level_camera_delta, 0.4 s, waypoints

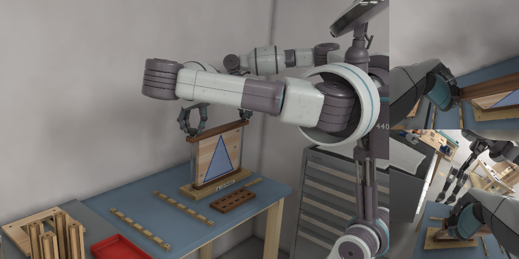R 258 575 1882, 0 100 0, 39 0 -92, 33, tips 21 31 153, 30 84 154, 6 84 154. L 11 576 1638, 0 100 1, 86 1 -51, 33, tips 22 -33 152, 30 -86 154, 6 -86 154. Base. Camera 894, 1 33 94, 100 -3 0

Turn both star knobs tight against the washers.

R501499498500585500485t503530491i499481494m501489497 L500499499500518500485t503472491i500522494m501513496 B500500500
